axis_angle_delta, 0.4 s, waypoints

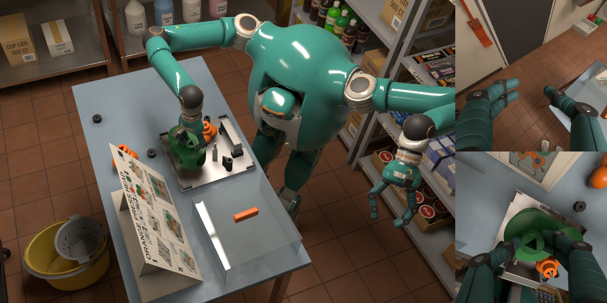R 428 -146 159, 0 -4 -100, 2 -100 4, 29, tips 0 -23 145, 12 22 146, -12 24 146. L 424 503 380, 65 20 -74, 31 -95 1, 39, tips 0 29 146, 12 -27 147, -12 -27 147. Base. Camera 1134 508 1376, -50 -35 -79, -61 79 3

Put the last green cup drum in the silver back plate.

right position: -0.1 0.0 -4.4; rotation: 0.05 0.92 0.38 0.1; gripper: 1.4; thumb: 0.0 1.9 -0.7; index: 0.0 -1.6 -0.5; middle: 0.0 -1.7 -0.5
left position: 0.0 0.0 -0.1; gripper: 4.0; thumb: 0.0 0.0 0.0; index: 0.0 0.0 0.0; middle: 0.0 0.0 0.0
base: 0.0 0.0 0.0
